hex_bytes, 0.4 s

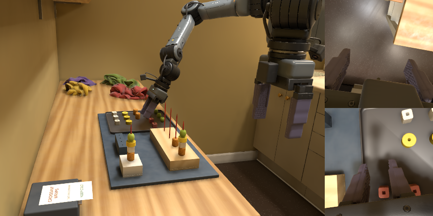R -56 388 1153, -46 87 -18, -35 0 94, 33. L 226 178 514, 0 100 0, -27 0 96, 94. Base. Camera 471, 1 30 95, 100 -4 0

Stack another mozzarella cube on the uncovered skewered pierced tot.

B2FA73A3181780C7B6A4D800800800800800800000800800800
